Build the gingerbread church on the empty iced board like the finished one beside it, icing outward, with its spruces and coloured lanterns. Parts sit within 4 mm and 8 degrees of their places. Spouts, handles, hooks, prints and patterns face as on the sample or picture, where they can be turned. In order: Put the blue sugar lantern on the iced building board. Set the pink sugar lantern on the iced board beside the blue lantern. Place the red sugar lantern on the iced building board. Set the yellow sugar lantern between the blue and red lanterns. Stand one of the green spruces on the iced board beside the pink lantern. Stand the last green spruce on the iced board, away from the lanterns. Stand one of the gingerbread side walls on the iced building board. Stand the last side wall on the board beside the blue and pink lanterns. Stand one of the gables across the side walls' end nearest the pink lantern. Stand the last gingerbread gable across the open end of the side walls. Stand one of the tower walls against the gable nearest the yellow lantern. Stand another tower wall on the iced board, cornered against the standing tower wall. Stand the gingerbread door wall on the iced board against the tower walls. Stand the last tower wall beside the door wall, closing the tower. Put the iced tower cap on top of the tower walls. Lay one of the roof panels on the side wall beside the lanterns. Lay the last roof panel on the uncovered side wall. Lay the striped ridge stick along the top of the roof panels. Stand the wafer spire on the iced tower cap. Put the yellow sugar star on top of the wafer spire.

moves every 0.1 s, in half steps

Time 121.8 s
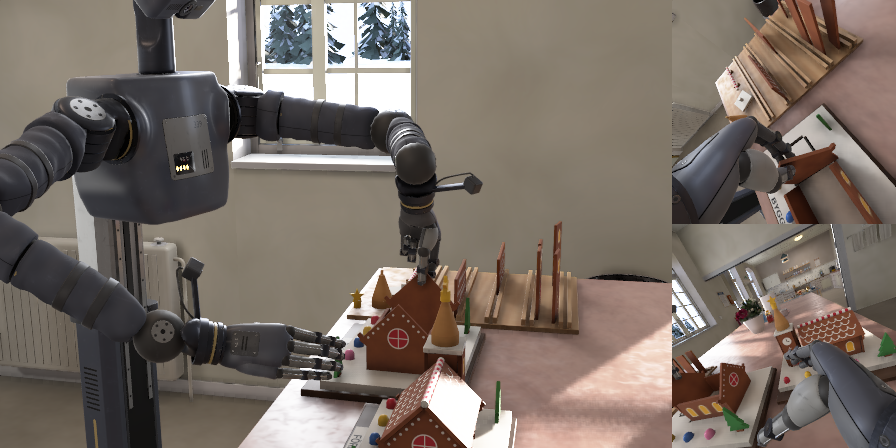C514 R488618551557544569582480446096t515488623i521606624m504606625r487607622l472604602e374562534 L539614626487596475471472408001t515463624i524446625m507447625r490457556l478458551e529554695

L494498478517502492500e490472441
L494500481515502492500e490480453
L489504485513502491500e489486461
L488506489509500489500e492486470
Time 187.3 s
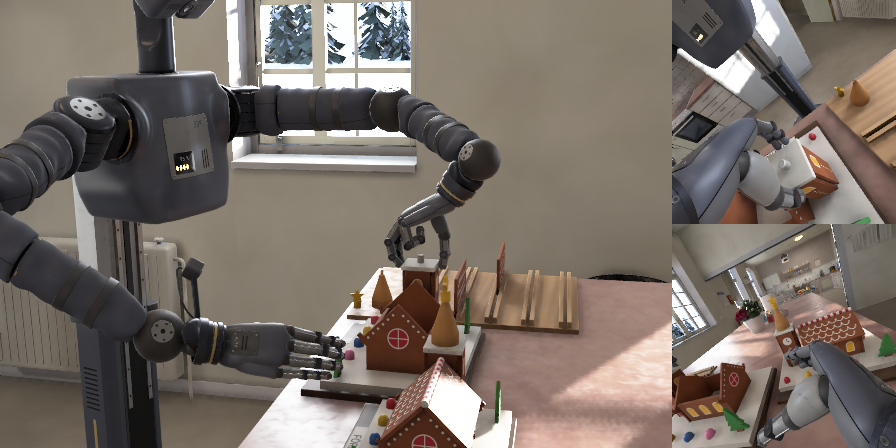C514 R488618551557544569582480446096t515488623i521606624m504606625r487607622l472604602e374562534 L538607633498600501596502472067t515496624i524414626m507414626r490457556l478458551e529542689

Lt500501500r500502506l500501504
L500490500t500490500i500510500m499512500r500501509l501502508
L500472500t500488500i500510500m499512500r500500507
L500460503t500488500i500510500m500512500e500472506
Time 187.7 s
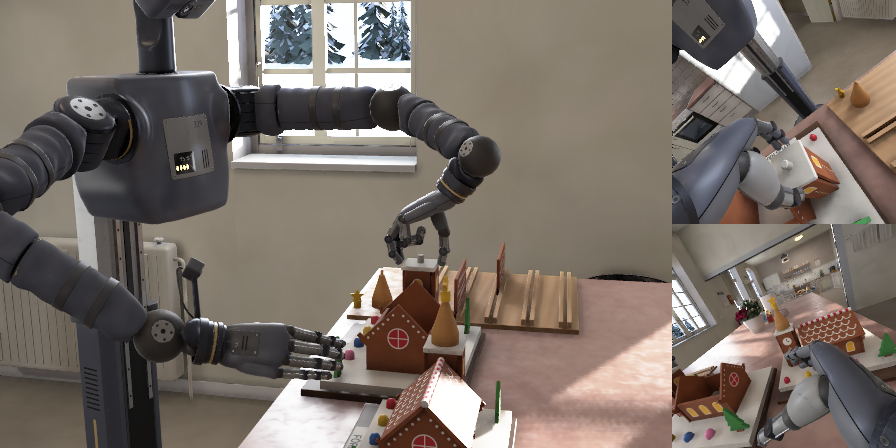C514 R488618551557544569582480446096t515488623i521606624m504606625r487607622l472604602e374562534 L538604633498600501596502472057t515491625i524418626m506419626r490460565l479460559e529540690

L503458506t500489500i500511500m500511500
L507468520t500490500i500511500m500506500
L515486543497498500500t500491500i500506500m500506500
L526504571496498498500t500500499i500503499m500503499
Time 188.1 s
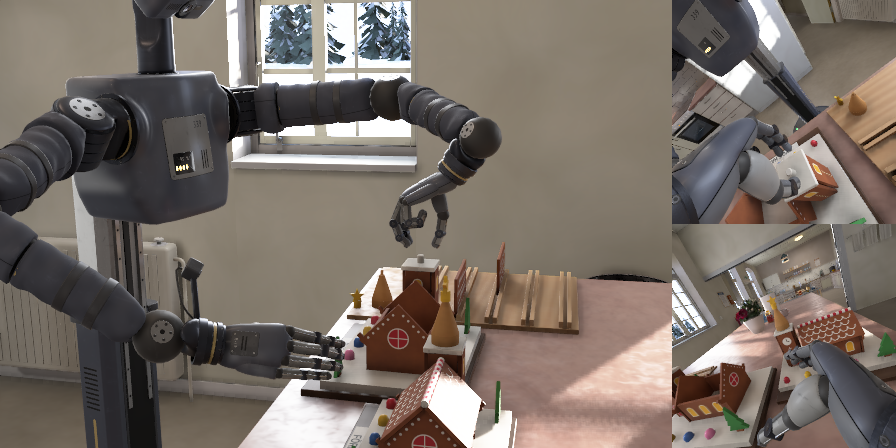C514 R488618551557544569582480446096t515488623i521606624m504606625r487607622l472604602e374562534 L540598637498600500596502473035t515479625i524429626m506428626r490460566l479461560e530536695

L537516595495498497500t500496499i500505499m500506499r500500499l500500499e509500588
L545524607495498497500t500500499i500502500m500501500r499500500l500501500e505498587
L551528608t500493499i500504499m500502499r500500499l500500499
L555534604t500499500i500498500m500498500r500500501l500500501
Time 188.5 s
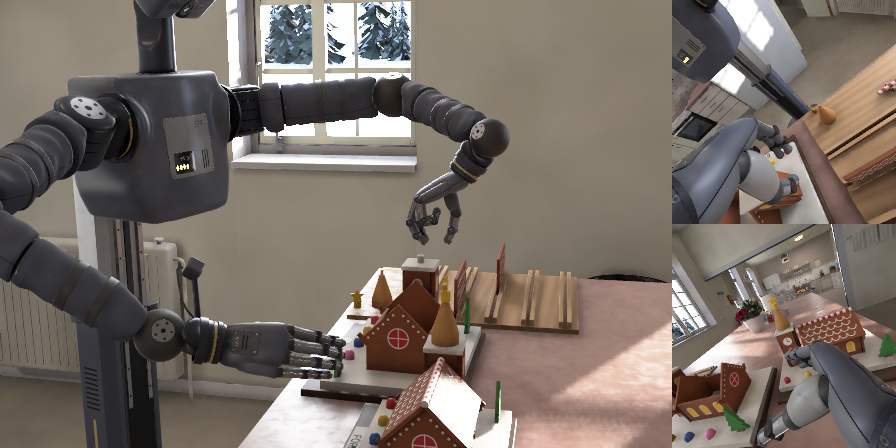C514 R488618551557544569582480446096t515488623i521606624m504606625r487607622l472604602e374562534 L549602659500600496596499474029t515476623i524432625m506432625r490460566l479461559e531537714

L557540599503498500500t500498501i500501500m500501500r501500500l501500500
L555548591506498500500t500495500i499502500m500503500r500500498l500500498e497520527
L551552581506498500500t500502500i500499500m500499500r499500500l501500500e498522513
L539552562t500502500r500500501e501522501
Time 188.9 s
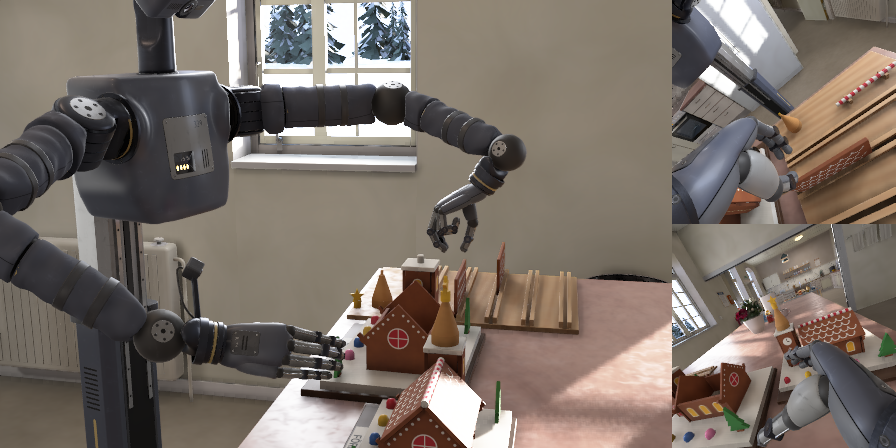C514 R488618551557544569582480446096t515488623i521606624m504606625r487607622l472604602e374562534 L561613680500600498597500475024t515472624i523434625m506433625r490460565l479461558e531542721

L522546537503500500500l500500501e500524494
L509532516e500518494
L503514503501500499500
hold
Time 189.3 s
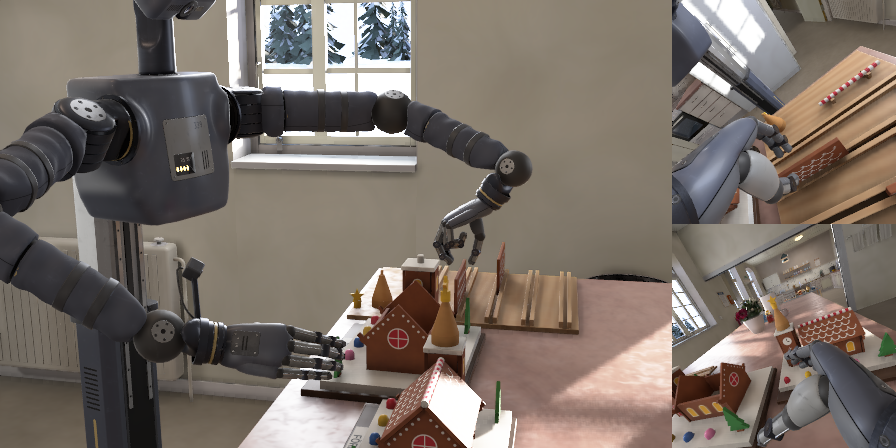C514 R488618551557544569582480446096t515488623i521606624m504606625r487607622l472604602e374562534 L564620685500600500597500475030t515476624i524431625m506430625r490460566l479461559e531546720

hold
hold
L500510500t500496500i500504500m500504500
L499520499
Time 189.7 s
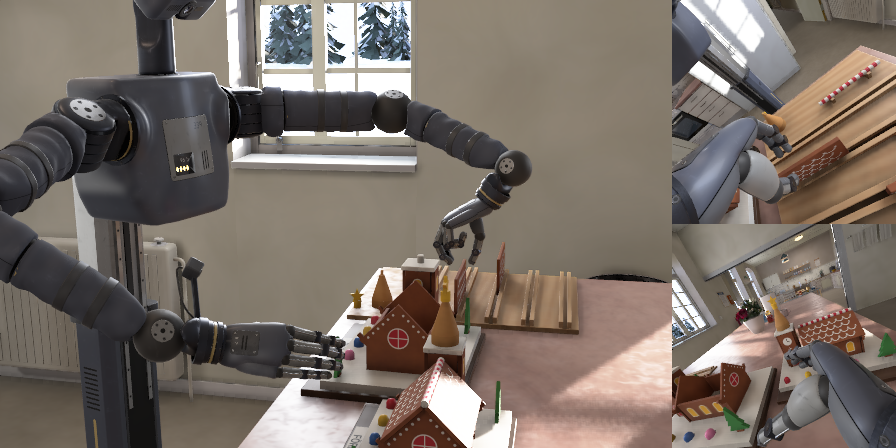C514 R488618551557544569582480446096t515488623i521606624m504606625r487607622l472604602e374562534 L564620685500600500597500475030t515476624i524431625m506431625r490460566l479461559e531546719

L499526499t500496500m500504500
L501528499t500497500i500504500m500504500
L500528500t500497500i500504500m500504500
L499522501t500497500i500504500m500504500
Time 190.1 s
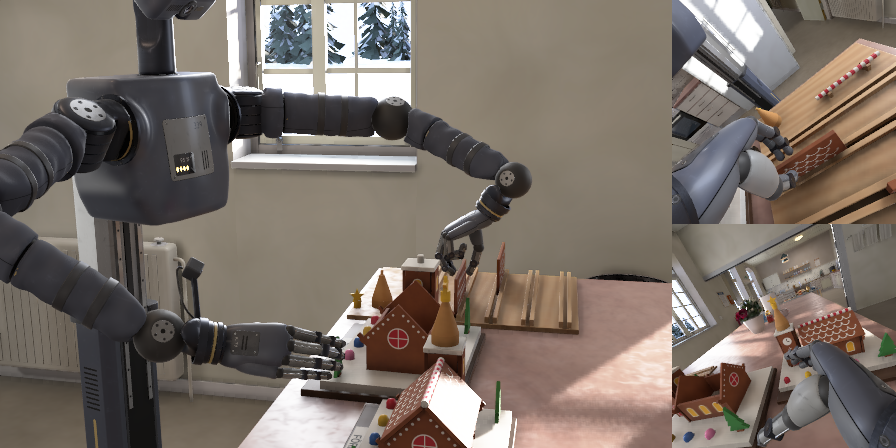C514 R488618551557544569582480446096t515488623i521606624m504606625r487607622l472604602e374562534 L564626684500600500597500475019t515471624i524437625m506437625r490460566l479461559e531550718

L499514501t500497500i500504500m500504500
L500504500t500497500i500504500m500504500
Lt499497500i500504500m500504500
Lt499497500i500504500m500504500
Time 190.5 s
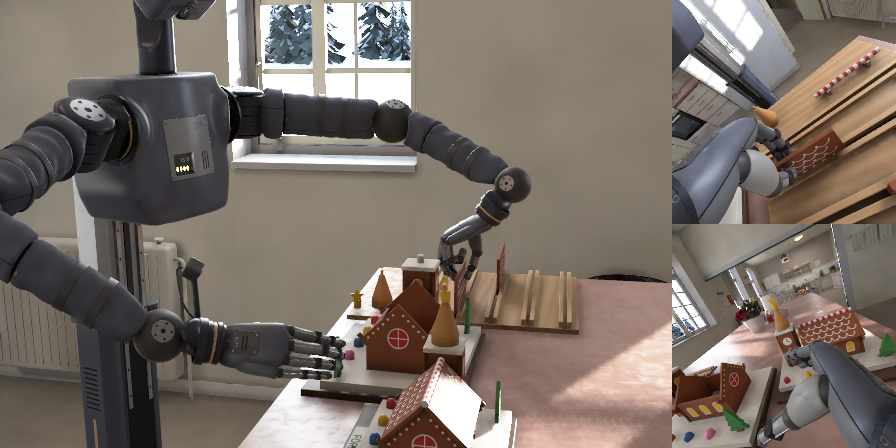C514 R488618551557544569582480446096t515488623i521606624m504606625r487607622l472604602e374562534 L564628685500600500597500475011t515467624i524441625m506441625r490460566l479461559e531551718

Lt500496500i500504500m500504500
Lt500496500i500505500m500504500
Lt500496500i500505500m500504500
Lt500501500m500505500
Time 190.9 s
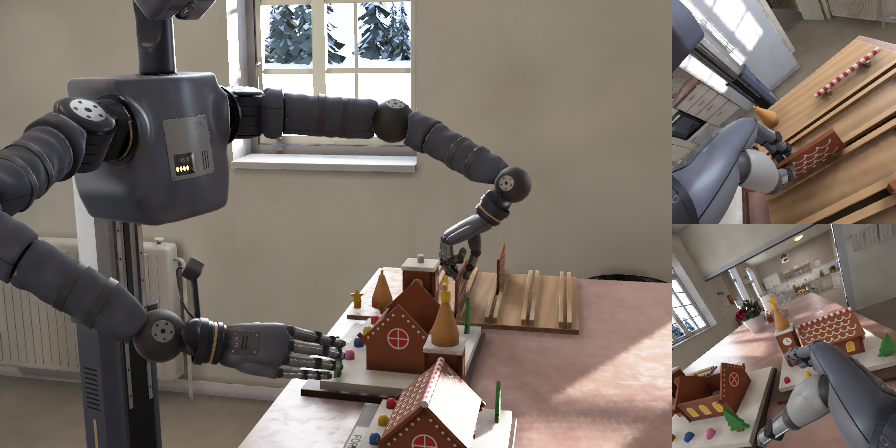C514 R488618551557544569582480446096t515488623i521606624m504606625r487607622l472604602e374562534 L564628685500600500597500475004t515465624i524446626m506445625r490460566l479461559e531551718

Lt501493498i499503499m500502499r500500499
Lt502484494i498506497m499505496r500500497l500500497
Lt503476491i497508496m499507495l501500497
L500498500t502479492r500500497
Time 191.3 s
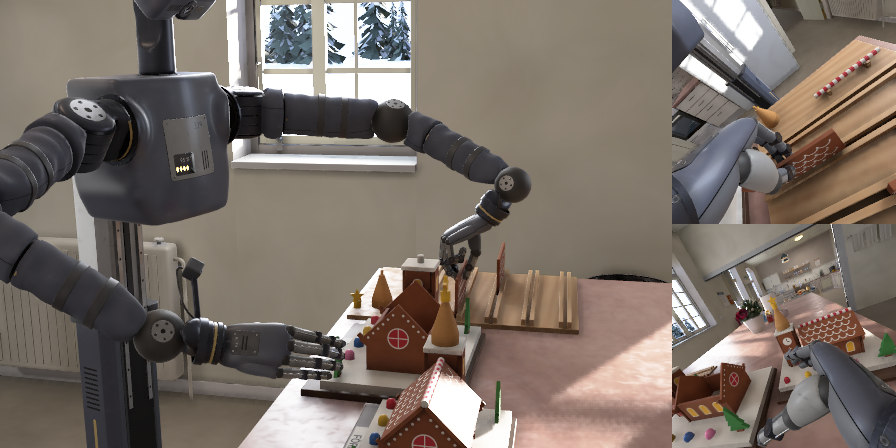C514 R488618551557544569582480446096t515488623i521606624m504606625r487607622l472604602e374562534 L564628685500600500597500475001t515463624i524446625m506446625r491460564l479461557e531551718

L500480500i498510496m500509496r500500497l501499497
L500462500
L500452500501498499500r499500497e499470511
L497452500501494499500r499500497l500500498e498468515
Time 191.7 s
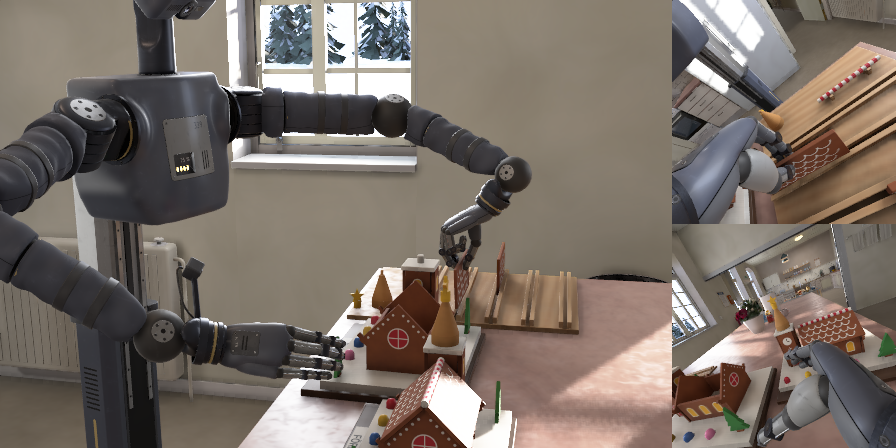C514 R488618551557544569582480446096t515488623i521606624m504606625r487607622l472604602e374562534 L564621685500600500597500476001t515462624i524447625m507446625r490460561l479460555e531547719

L495454497497482497500e497472530
L489460494495466494500m498510495r500499497l500500498e490478549
L479458489493448490500e487474566
L473458484494436487500
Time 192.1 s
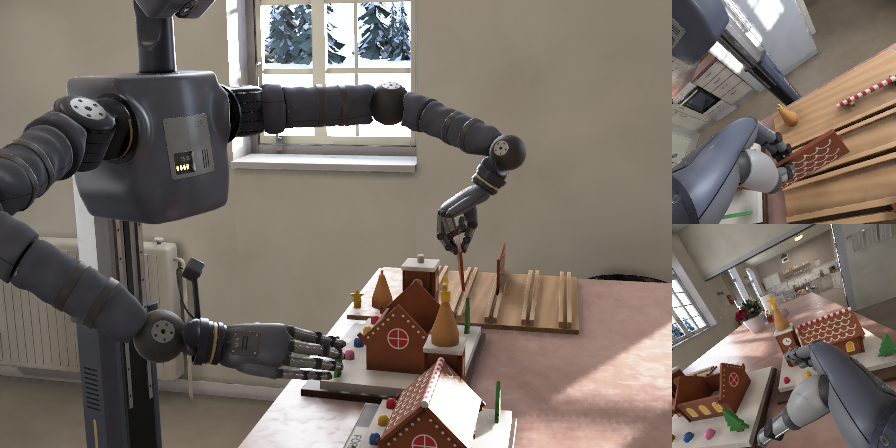C514 R488618551557544569582480446096t515488623i521606624m504606625r487607622l472604602e374562534 L562612683506600498600494500001t515462624i524447625m506446625r490459558l479460552e529541729

L468456480494432484500r500499499l500499499
L466458477495432483500
L465462473497430481500e468478569
L465464470500430482500r500499499l500499499e469476558
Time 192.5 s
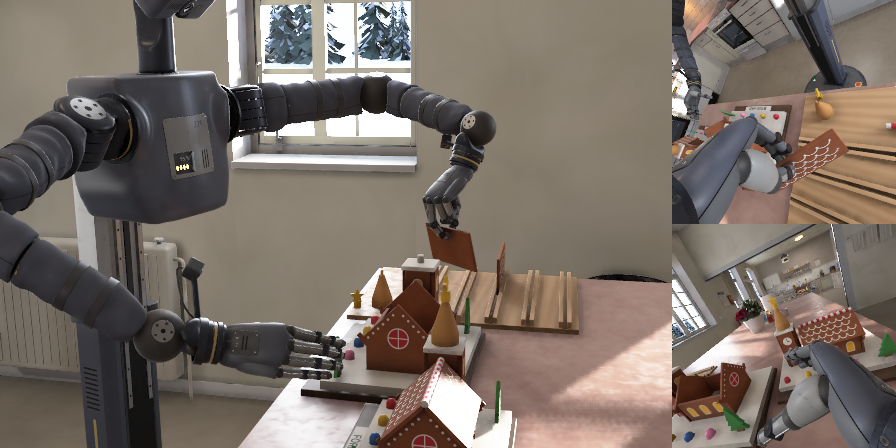C514 R488618551557544569582480446096t515488623i521606624m504606625r487607622l472604602e374562534 L556603678520598502585482550001t515462624i524447625m506446625r490458557l478459551e522536746

L465466467501430483500
L464466465504430483500
L462466461506430486500
L463466456509430486500
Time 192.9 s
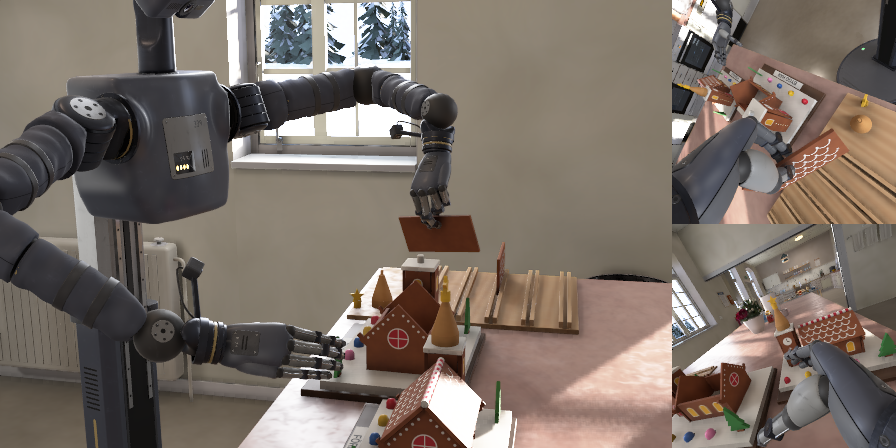C514 R488618551557544569582480446096t515488623i521606624m504606625r487607622l472604602e374562534 L548596671527595517546471584001t515462624i524447625m506446625r490458556l478458551e518532753

L462466446511430488500e513454461
L461466436512428489500e522442435
L459464424515428492500e526436404
L458464411514428495500e525434378
